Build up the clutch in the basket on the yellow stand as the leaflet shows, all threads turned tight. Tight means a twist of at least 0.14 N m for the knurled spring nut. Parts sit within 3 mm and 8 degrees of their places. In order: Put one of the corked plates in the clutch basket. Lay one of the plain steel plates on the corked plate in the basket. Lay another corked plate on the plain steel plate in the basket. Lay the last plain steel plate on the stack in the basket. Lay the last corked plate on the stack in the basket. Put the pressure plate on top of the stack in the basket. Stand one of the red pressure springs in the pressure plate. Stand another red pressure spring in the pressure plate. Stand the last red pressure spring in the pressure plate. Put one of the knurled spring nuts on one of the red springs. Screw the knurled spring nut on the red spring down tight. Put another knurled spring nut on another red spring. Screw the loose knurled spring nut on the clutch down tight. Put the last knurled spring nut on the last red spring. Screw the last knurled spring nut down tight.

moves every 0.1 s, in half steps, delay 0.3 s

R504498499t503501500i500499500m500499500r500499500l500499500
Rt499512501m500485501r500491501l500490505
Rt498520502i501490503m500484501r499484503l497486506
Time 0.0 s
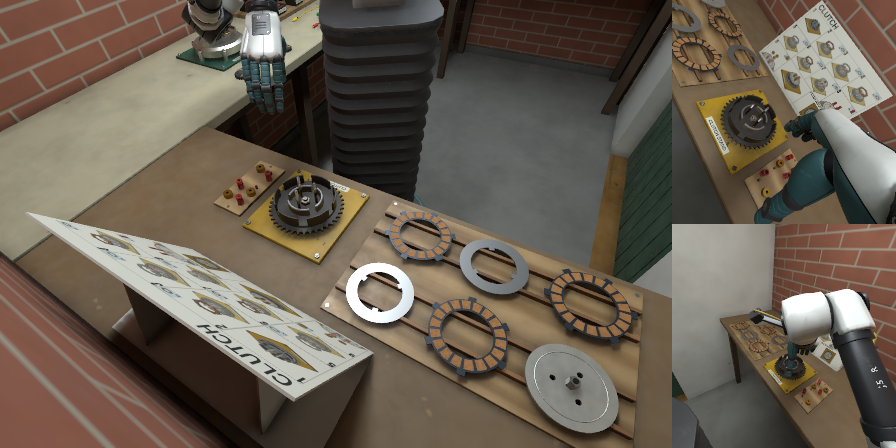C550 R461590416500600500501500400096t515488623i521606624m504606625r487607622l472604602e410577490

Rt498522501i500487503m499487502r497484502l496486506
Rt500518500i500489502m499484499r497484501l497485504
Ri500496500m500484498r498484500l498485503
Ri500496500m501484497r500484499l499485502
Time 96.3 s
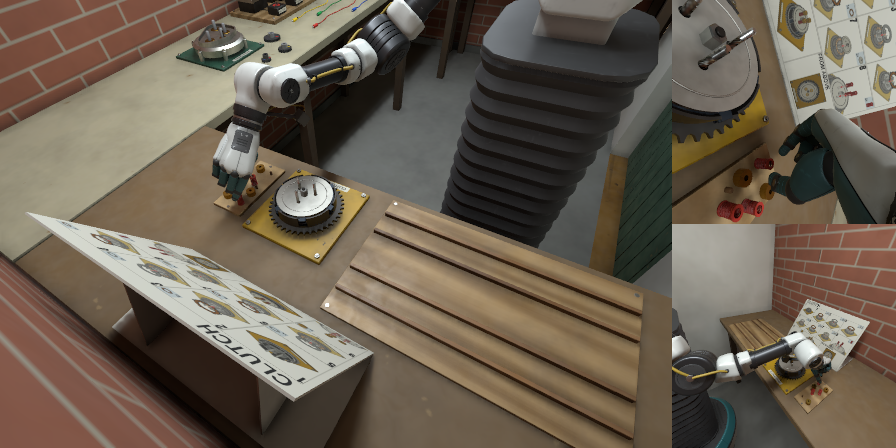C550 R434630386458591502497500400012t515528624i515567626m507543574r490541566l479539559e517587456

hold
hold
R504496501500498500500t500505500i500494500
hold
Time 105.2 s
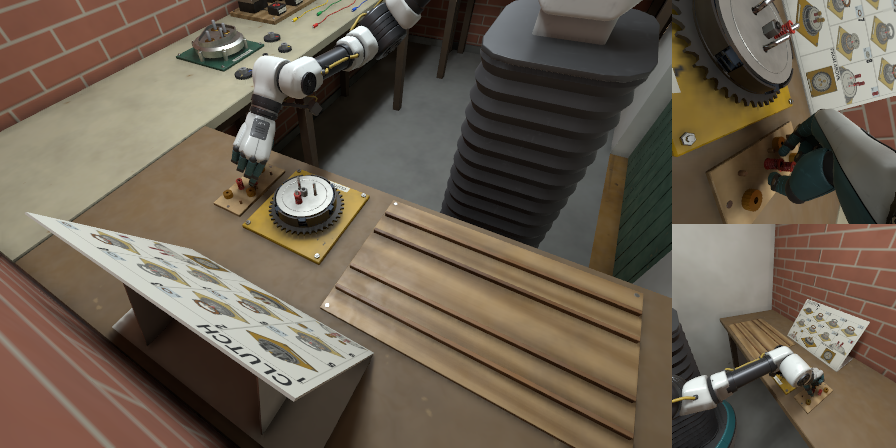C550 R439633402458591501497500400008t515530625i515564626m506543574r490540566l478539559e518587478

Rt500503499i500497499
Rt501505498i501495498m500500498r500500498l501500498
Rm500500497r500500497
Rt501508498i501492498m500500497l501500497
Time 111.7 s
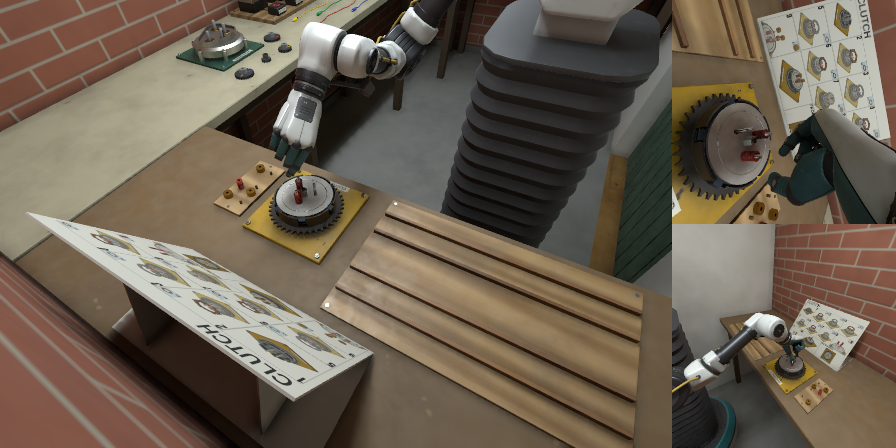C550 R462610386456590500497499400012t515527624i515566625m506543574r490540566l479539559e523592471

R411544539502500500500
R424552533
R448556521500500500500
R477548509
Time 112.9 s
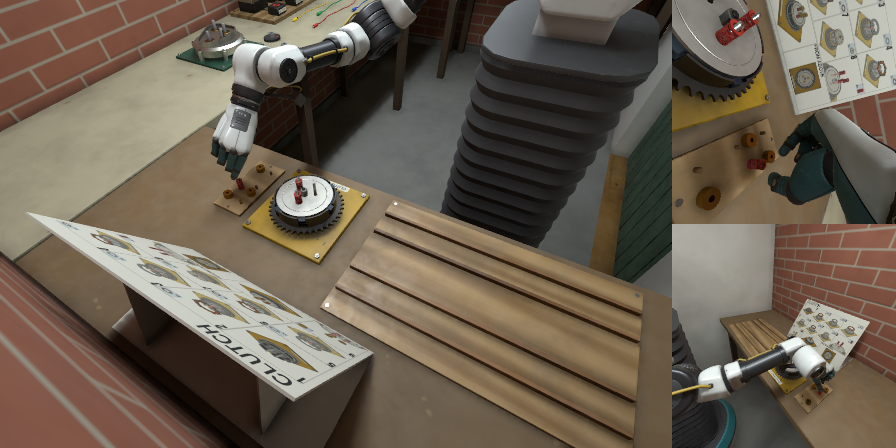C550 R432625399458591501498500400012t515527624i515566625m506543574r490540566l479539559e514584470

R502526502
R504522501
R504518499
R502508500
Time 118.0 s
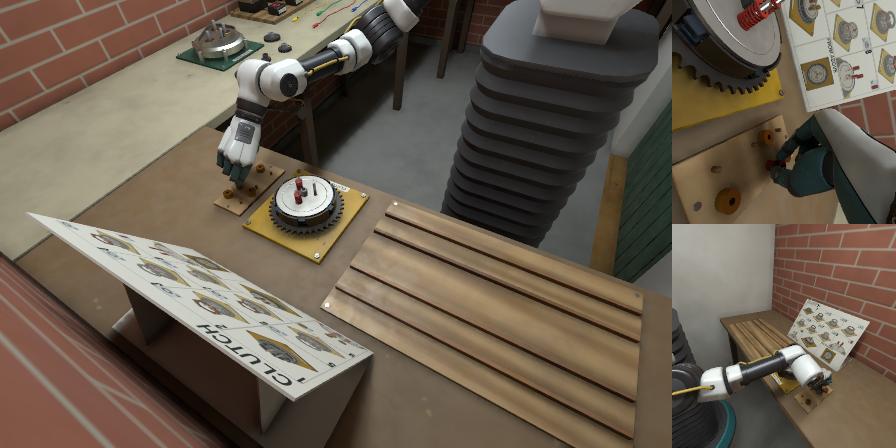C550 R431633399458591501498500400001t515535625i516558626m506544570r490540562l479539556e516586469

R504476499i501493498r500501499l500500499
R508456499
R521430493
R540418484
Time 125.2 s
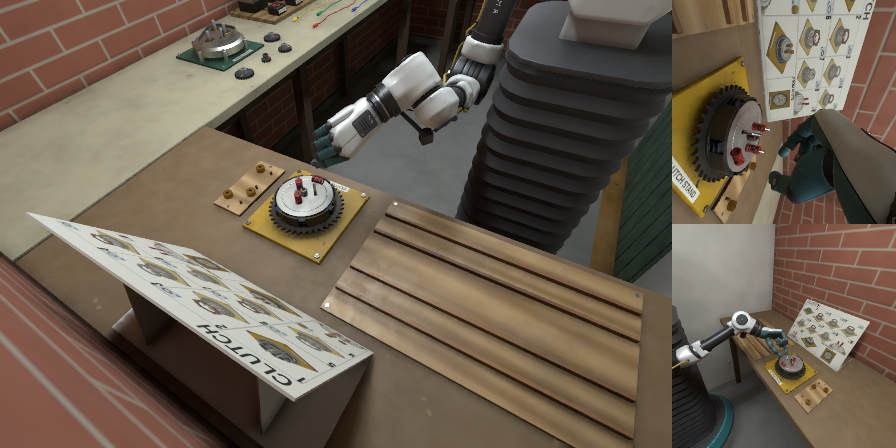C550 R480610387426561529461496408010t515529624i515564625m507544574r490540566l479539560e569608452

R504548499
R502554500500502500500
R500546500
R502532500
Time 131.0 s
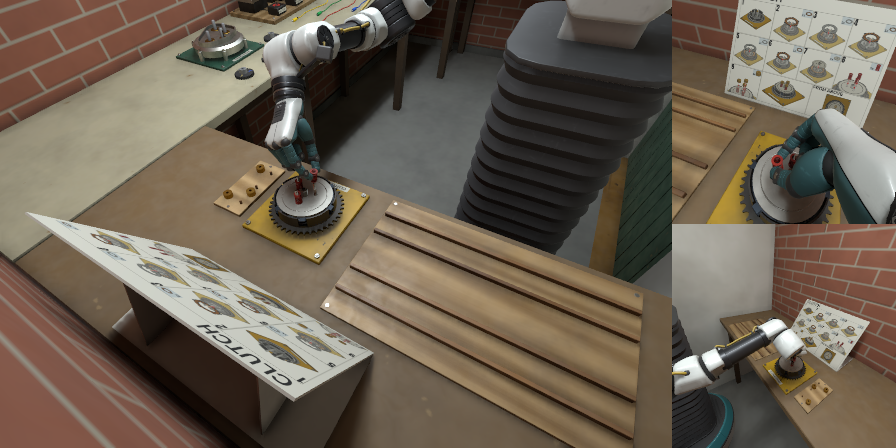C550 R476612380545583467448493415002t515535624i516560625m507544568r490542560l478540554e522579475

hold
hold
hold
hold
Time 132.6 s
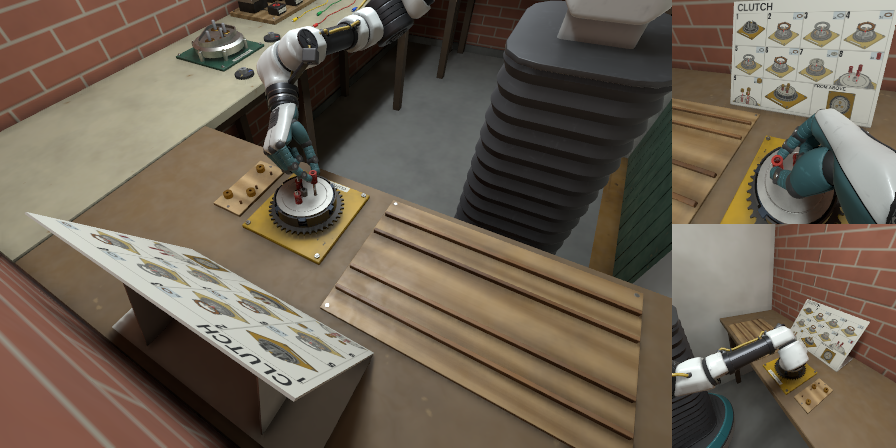C550 R475613380552577462448493415002t515535624i516560625m507544568r490542560l478540554e521579474

R502506502
R504510501498500498500
R504510499
R502512500
R502514500
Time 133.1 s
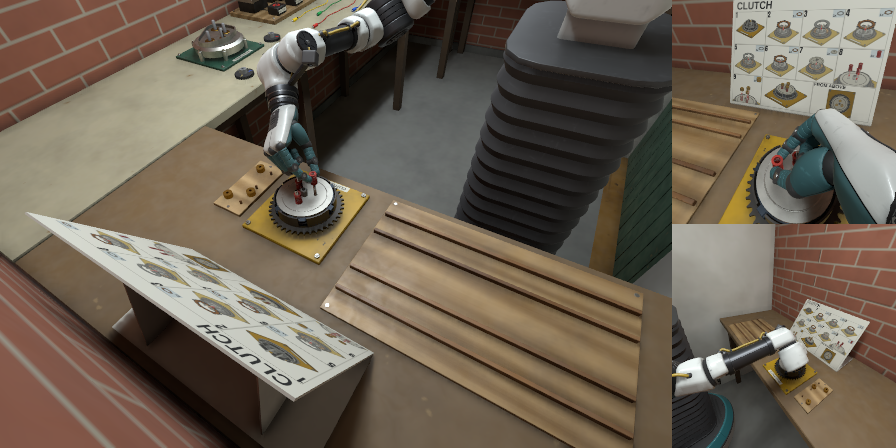C550 R476615380552576462448493415002t515535624i516560625m507544568r490542560l478540554e522579474

R502518500
R502518500
R504510499
hold
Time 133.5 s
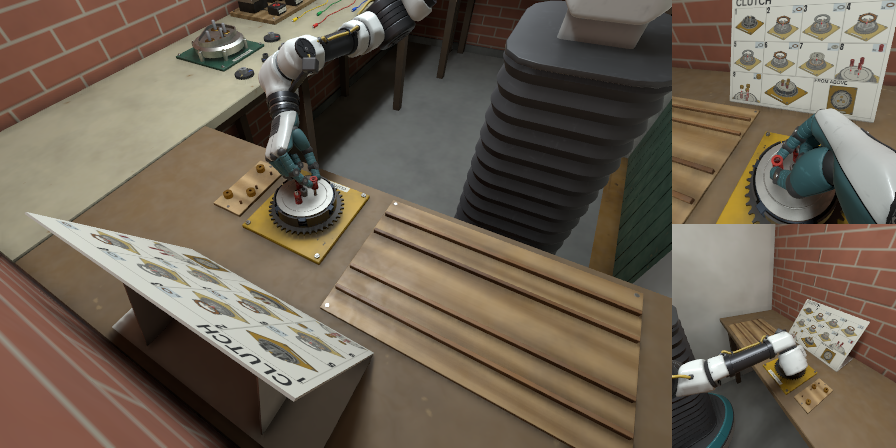C550 R475618380552576461448493415002t515535624i516560625m507544568r490542560l478540554e523580473

hold
hold
hold
hold
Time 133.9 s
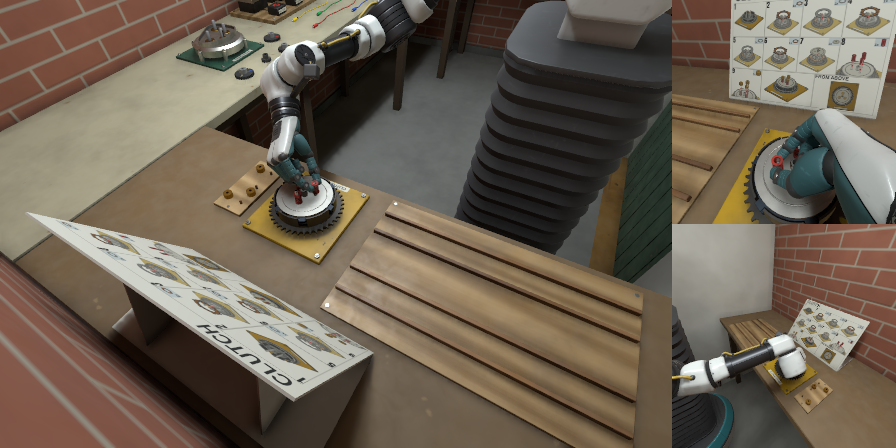C550 R476620380552576461448493415002t515535624i516560625m507544568r490542560l478540554e523581472

R500496500
hold
hold
hold
Rt501503499i500498499
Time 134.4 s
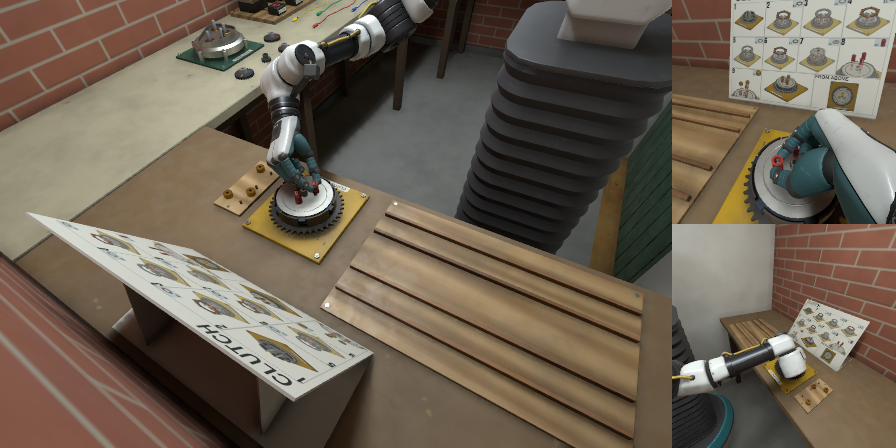C550 R475620380552576461448493415002t515535624i516560625m507544568r490542560l478540554e523581472

Rt500501500i500499500
Rt500498500i500502500
Rt500495500i500504500
Ri500504500
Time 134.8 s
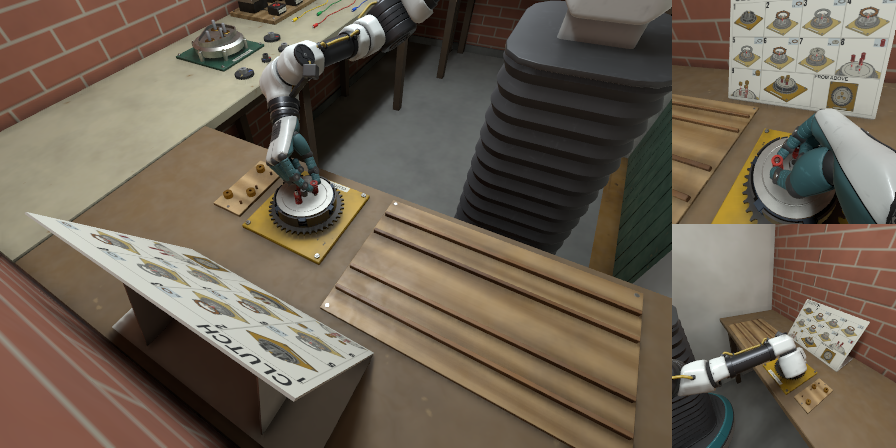C550 R475620380552576461448493415003t516534625i516561625m507544568r490542560l478540554e523581472

Rt500496500i500502500m500500501r500500501l500500501
Rm500499503r500500502l500500502
Ri499500500m500500505l500500503
Rm500500505r500500502l500500502
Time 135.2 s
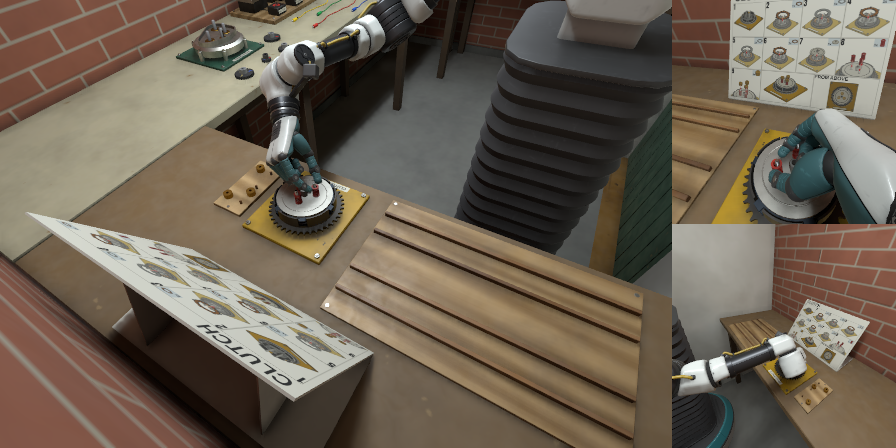C550 R475620380552576461448493415009t515530625i516564625m507544568r490542560l478540554e523581472

Rm500500502r500500502l500500502
Rm499500502r500500502
Rr500500502
Rl501500501
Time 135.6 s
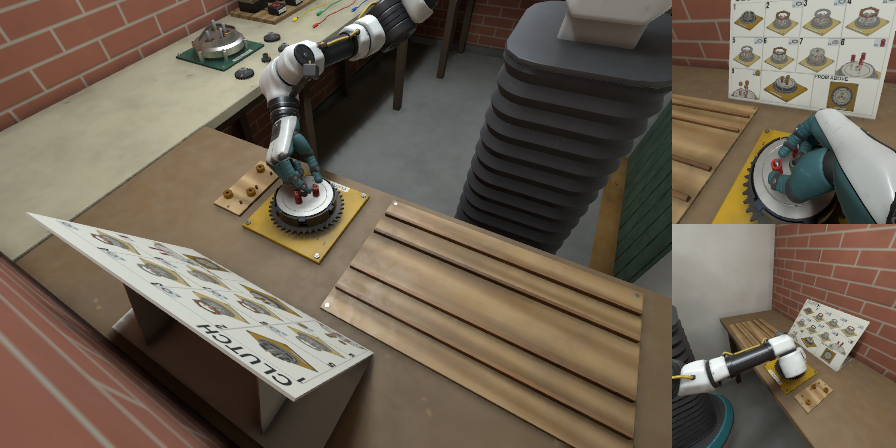C550 R475620380552576461448493415010t515529625i515565625m507543573r490542563l478540558e523581472

R502492500r500499501
R502476500r500499501
R500458500502500502500l500499501
R484444504509506507500r500499501
R465444507516514514500
R449460507521520517500
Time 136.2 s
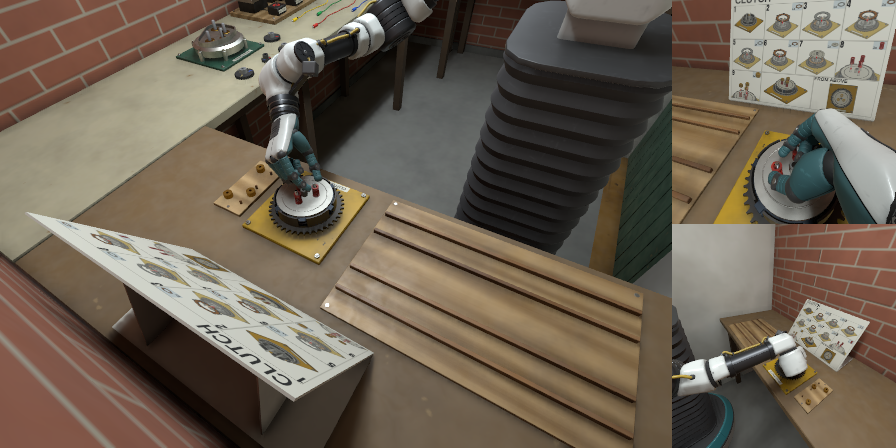C550 R475617380552576462448493415010t515529625i515565625m506543574r490541565l479540559e522580473

R440480506525522519500
R438492507525524519500
R438494507525524521500
R439494509527524520500
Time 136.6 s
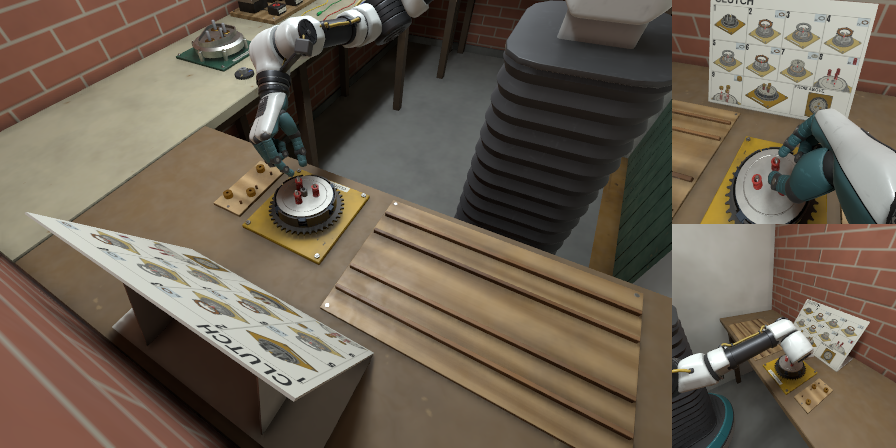C550 R465609382539586467439498421010t515529625i515565625m506543574r490540566l478539559e520577471

R441494508527524522500
R440494506527524522500
R438496507527524522500
R438496507525524521500
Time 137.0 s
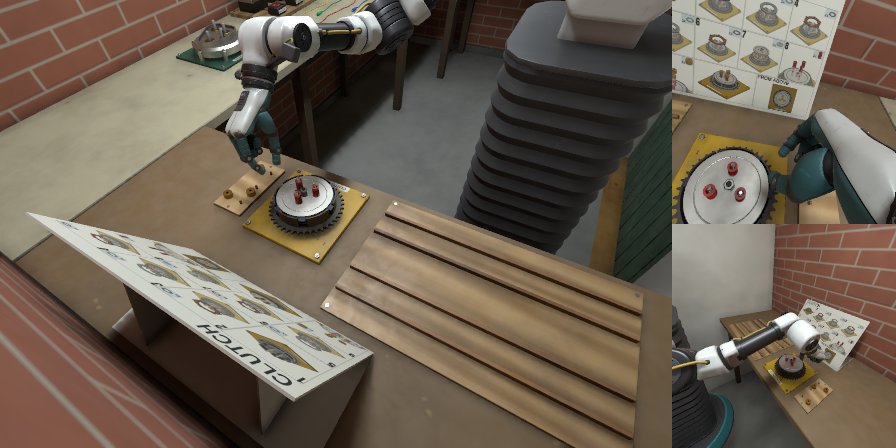C550 R451609384522595478426502432010t515529625i515565625m506543574r490540566l478539559e520579461

R442498506525522519500
R454498504521518517500
R468496502516514514500
R482496503509508509500
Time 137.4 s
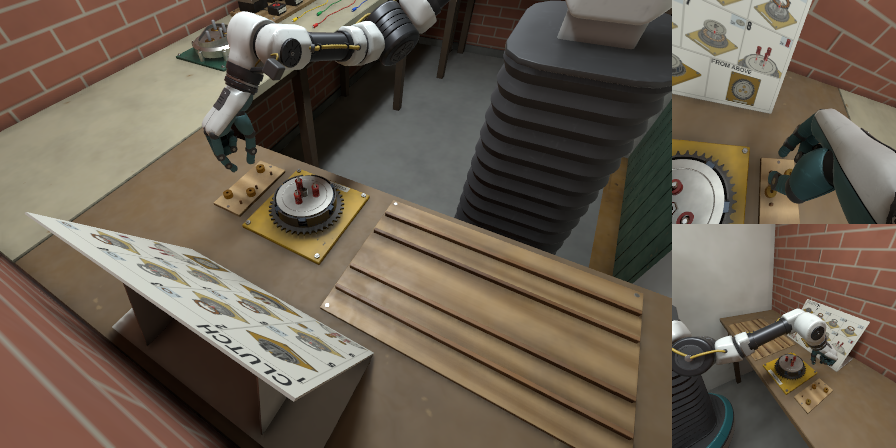C550 R438609385507600493416501446010t515529625i515565625m506543574r490540566l478539559e521577446

hold
R503498504502500502500
hold
hold
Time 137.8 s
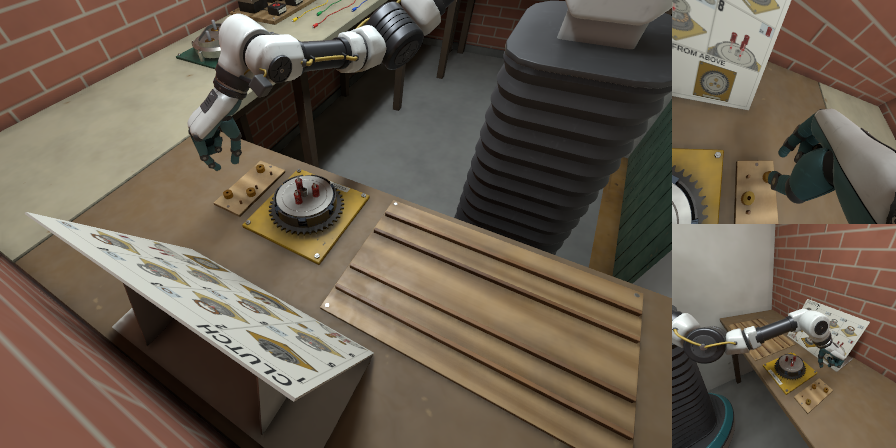C550 R433609386500600500413500451010t515529625i515565625m506543574r490540566l478539559e521576440

R504496499 B500497500
B500489498
B501480497
B501477496
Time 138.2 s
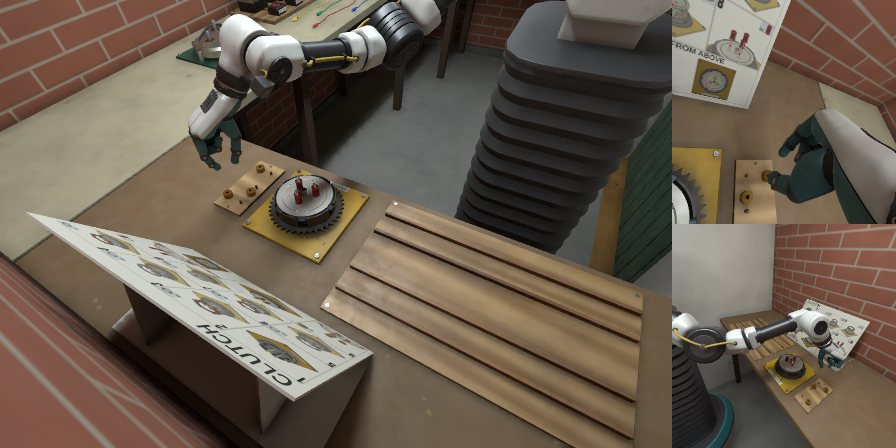C550 R433609386500600500413500451010t515529625i515565625m506543574r490540566l478539559e521576440

B500483497
hold
hold
hold
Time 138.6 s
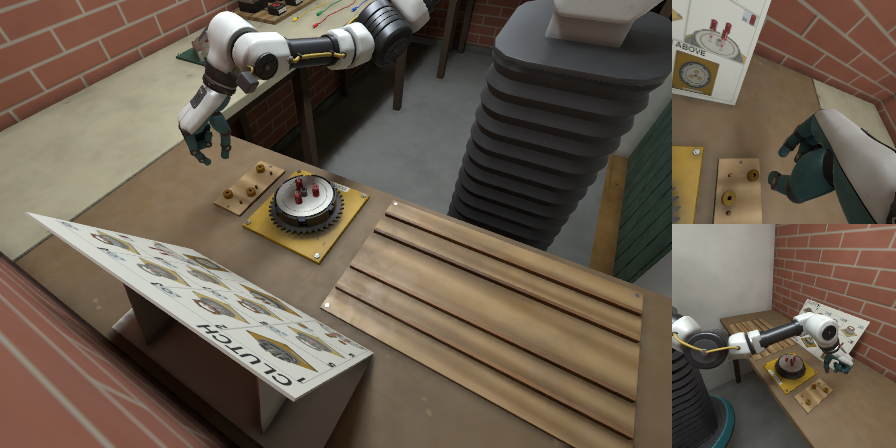C550 R424610393501600500412501452010t515529625i515565625m506543574r490540566l478539559e514575445

hold
hold
hold
hold
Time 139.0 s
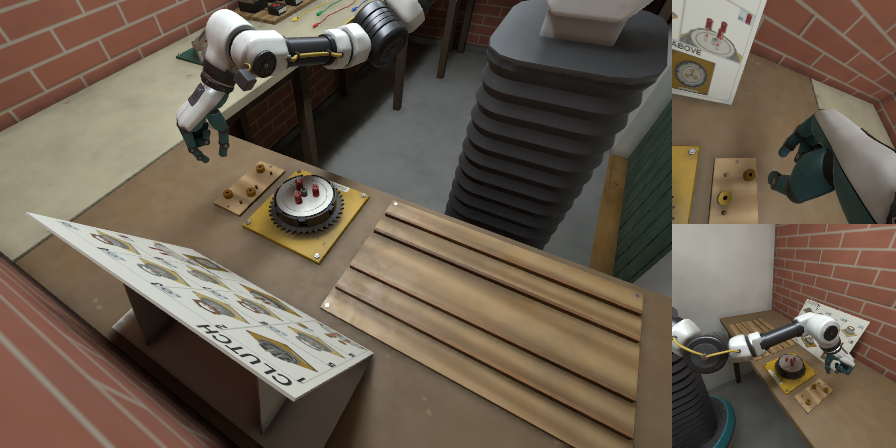C550 R426608391499600501412500452010t515529625i515565625m506543574r490540566l478539559e514576445

hold
hold
hold
hold
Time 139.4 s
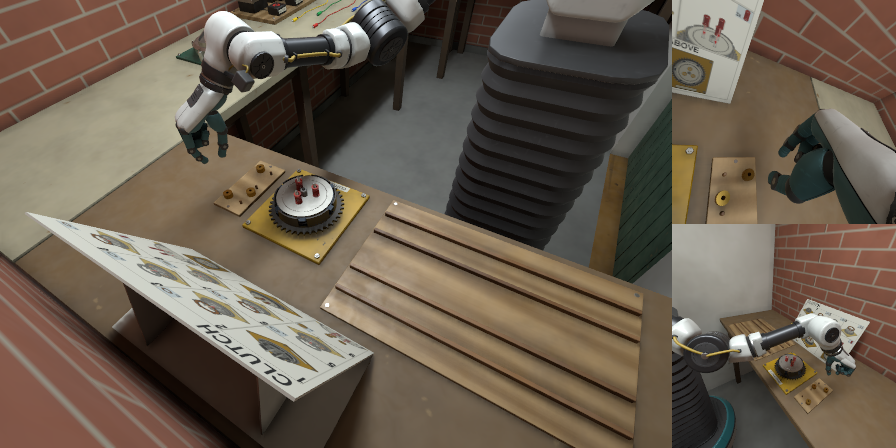C550 R425609392500600500412500452010t515529625i515565625m506543574r490540566l478539559e514576445

R502514502t500497500i500504500
R500536502
R502564502i500503500
R502580500
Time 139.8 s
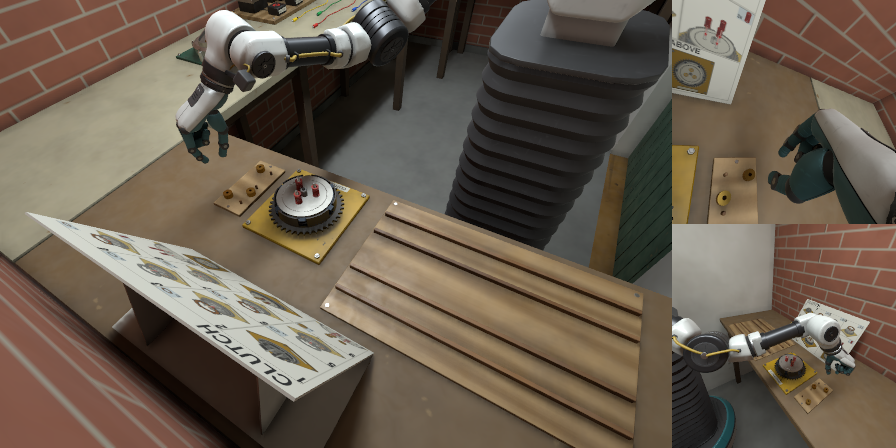C550 R425610392500600500412500452011t515528625i515565625m506543574r490540566l478539559e514576445

R504588501t500499500
R502580500
R504562501
R502538502
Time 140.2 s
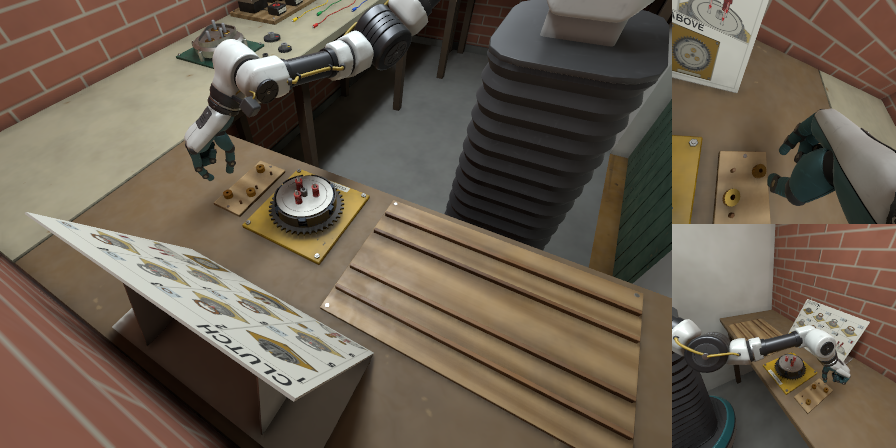C550 R425625392500600501412500452015t515526625i515568625m506543574r490540566l478539559e516578443

R502516502
hold
hold
hold
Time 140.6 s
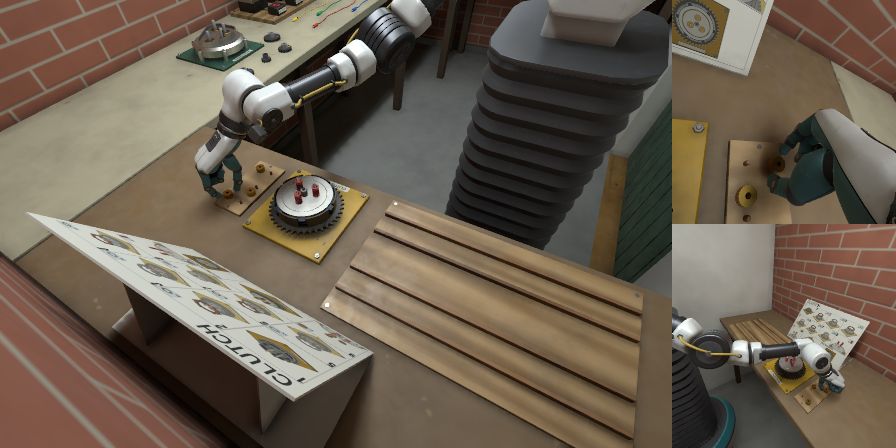C550 R425635392500600500412500452015t515525625i515568625m506543574r490540566l478539559e517578440

hold
hold
hold
R504494501
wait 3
R504496501t500506500i500495500
R504496501498502500500
Rt500506500i500495500
Rt500505500i500495500
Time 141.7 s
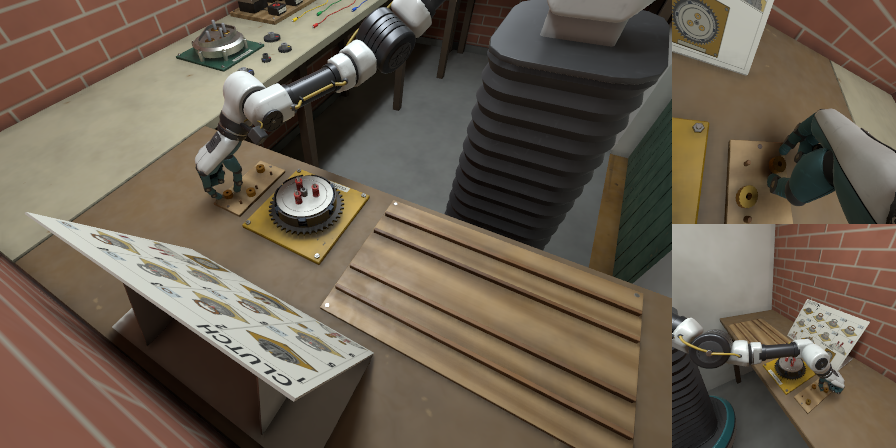C550 R425635392500600500412500452014t515526625i515567625m506543574r490540566l478539559e517578441

Rt500501500i500498500
Rt500504498i500495498r500500499
Rt500509497i501491497m500500497r500500497l501500497
Rt501511497i502490497
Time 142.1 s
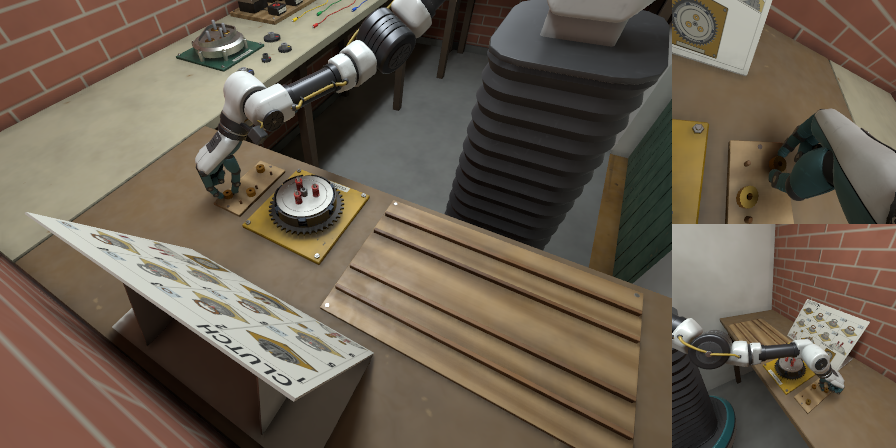C550 R425635392500600499412500453007t515531625i515563626m506543574r490540566l478539559e517578441

Rm500500497r500500497
Rm500500497r500500497l501501498
Rm500500497l501501498
Rm500500497r500500497l501501498
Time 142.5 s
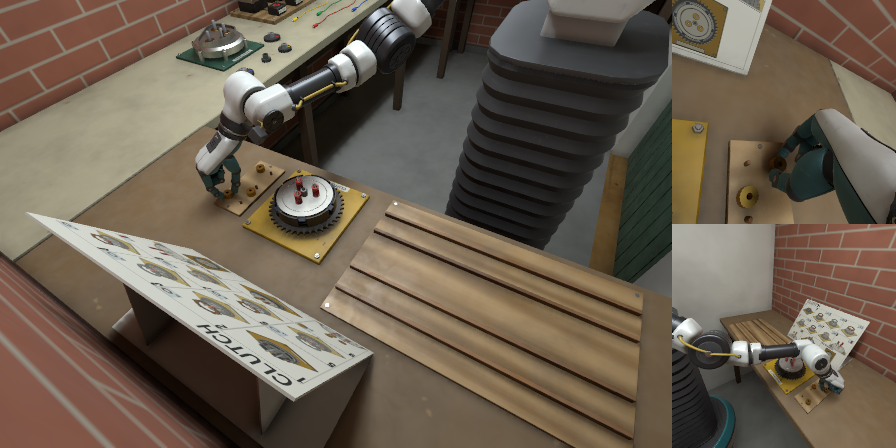C550 R425635392500600500412500453006t515532624i516562625m506544571r490540563l479539557e517578441

Rm500500497r500500497l500500498
R504486501
R504468501m500500497r500501497l500500498
R508444501500494500500
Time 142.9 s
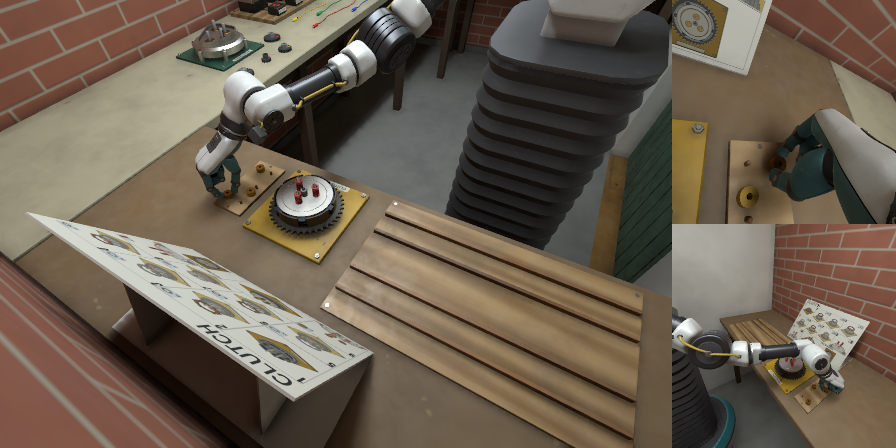C550 R425635392500600500412500453006t515532624i516562625m506544568r490540560l479540554e517578441

R518424496500484500500m500500497l500501498
R527420490500474500500
R535434487500466500500m500501498r500501499l500501499
R538454486500462500500
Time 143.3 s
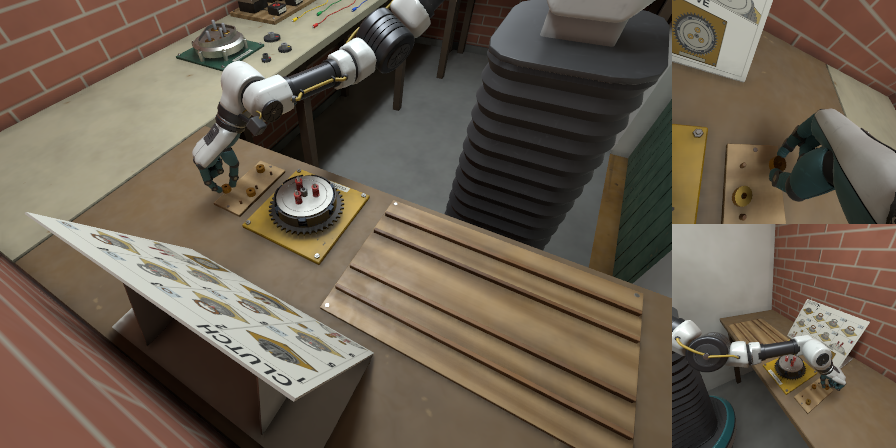C550 R426627392500600500414500449006t515532624i516562625m506544564r490541557l479540552e517579445

R540464486500460500500
R540470484500460500500r499502499
R538472485500460500500
R538474485500462498500
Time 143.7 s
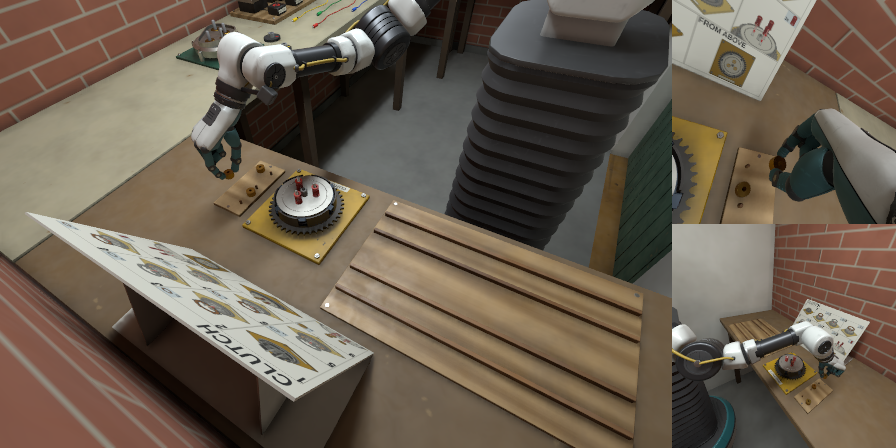C550 R433617389499600500429500429006t515532624i516562625m506545563r490542556l478541551e516580450

R538476485500462498500
R538478485500460500500
R538482485500460500500
R538484486500462500500
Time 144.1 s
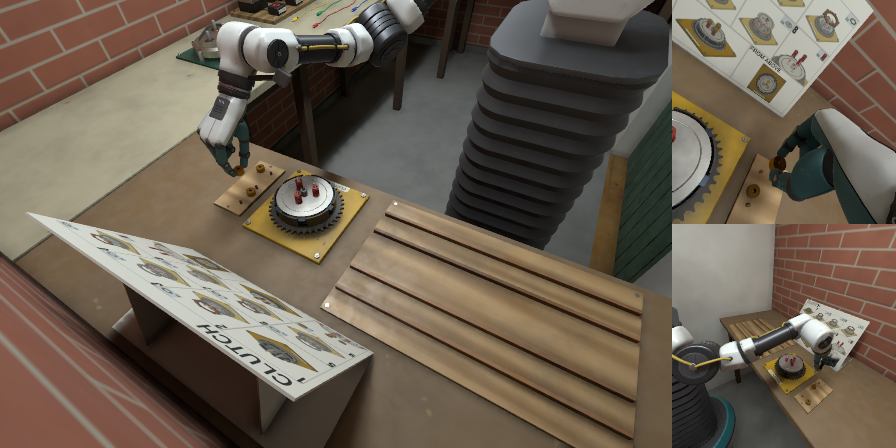C550 R440612386500600500451500413006t515532624i516562625m506545563r490543556l478541551e515579453

R540488486500462500500
R540492484500460500500
R540494484500460498500
R538496485500460498500
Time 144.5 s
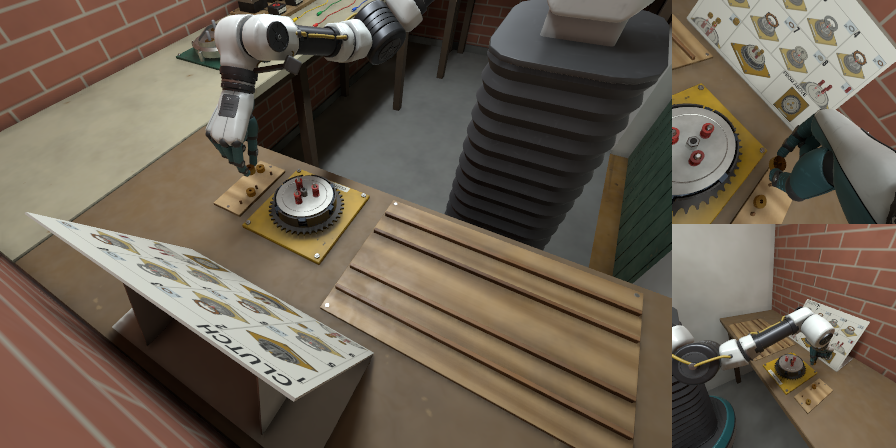C550 R447610383499600500476500403006t515532624i516562625m506545563r490543556l478541551e514578453

R538496485500462500500
R538500485500462500500
R540500486500462500500
R540502486500460500500
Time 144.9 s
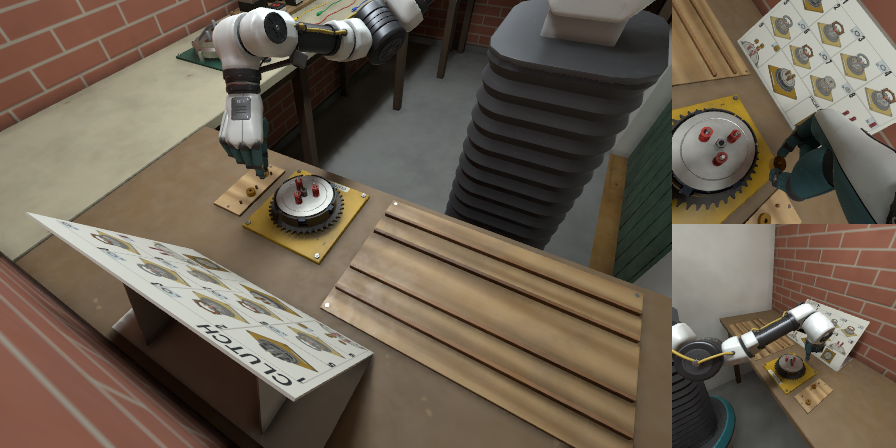C550 R454610380500600500503500400006t515532624i516562625m506545563r490543556l478541551e514577450

R540502486500460500500
R538502485500462500500
R536502485500464498500
R533504487500468500500
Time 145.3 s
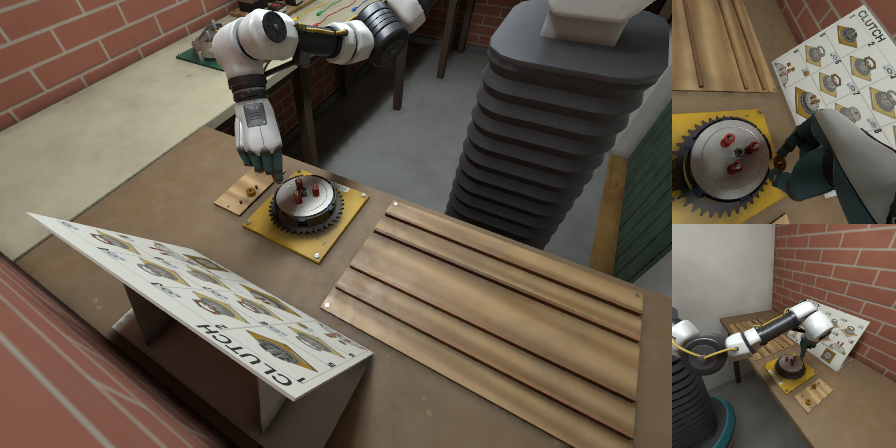C550 R462611377499600500530500405006t515532624i516562625m506545563r490543556l478541551e515577445

R525510492500476500500
R516512498502486500500
R508504499
hold
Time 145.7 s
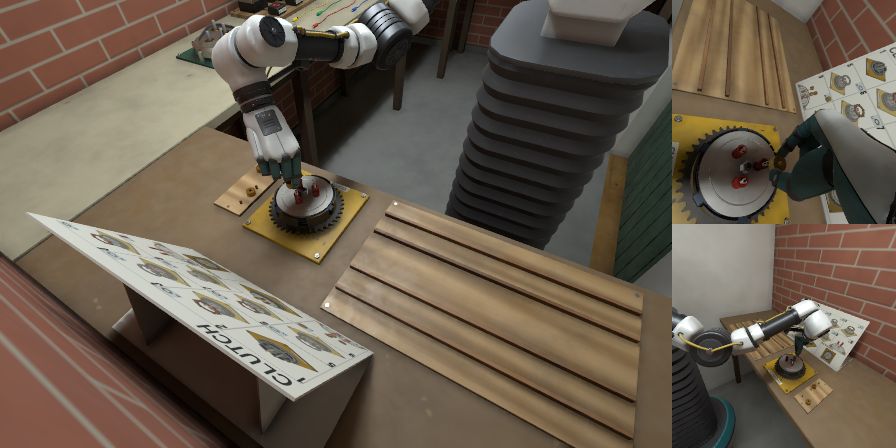C550 R467613374500600500550500414006t515532624i516562625m506545563r490543556l478541551e516576440

hold
hold
R504502501
R504508499
R504510499
